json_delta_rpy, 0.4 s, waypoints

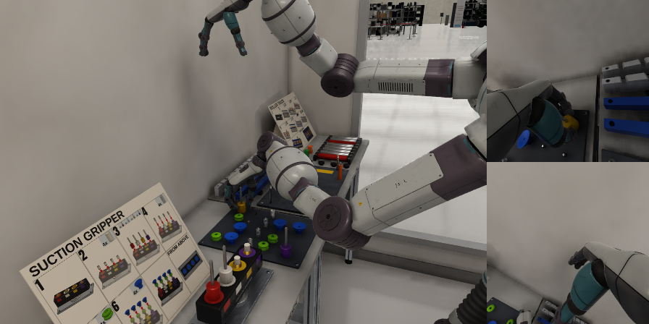R 836 -53 582, 0 0 -100, 100 0 0, 119, tips 21 -14 152, 30 130 154, 6 130 155. L 798 -64 33, -1 0 -100, -82 -57 1, 25, tips 22 -35 153, 34 -81 155, 9 -80 154. Base. Camera 262 1032 670, 40 -84 -36, -91 -42 -4

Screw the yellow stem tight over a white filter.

{"right": {"position": {"x": 0.0, "y": 0.2, "z": -0.3}}, "left": {"position": {"x": -1.0, "y": 2.1, "z": 9.1}, "rotation": {"roll": 0.0, "pitch": 0.0, "yaw": 0.5}, "grip": 0.06, "thumb": {"thumb_x": 2.0, "thumb_y": -22.5, "thumb_z": -7.0}, "index": {"index_x": -2.1, "index_y": 9.1, "index_z": -3.0}, "middle": {"middle_x": 0.0, "middle_y": 9.5, "middle_z": -3.7}}}
